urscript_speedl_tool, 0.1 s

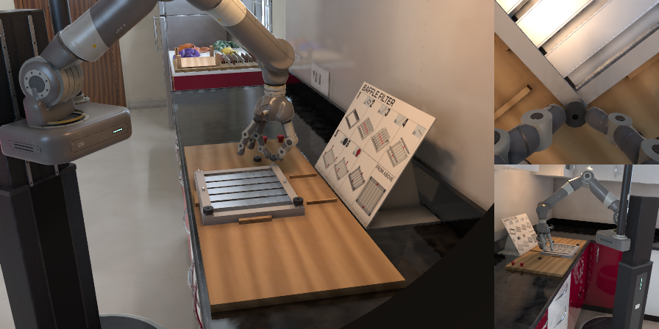R 63 500 1403, -3 100 2, -85 -4 53, 19, tips 0 -23 176, 30 94 177, 0 19 178, -30 95 176. Base. Camera 586, -1 36 93, 100 3 0

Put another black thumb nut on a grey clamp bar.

speedl(in_tool([-0.004, 0.003, 0.026, 0.00, 0.00, 0.00]), a=5)
rq_move(248)
set_thumb([0.000, 0.000, 0.000])
set_index([0.000, 0.000, 0.000])
set_middle([0.000, 0.000, 0.000])
set_ring([0.000, 0.000, 0.000])
set_base([0.000, 0.000, 0.00])
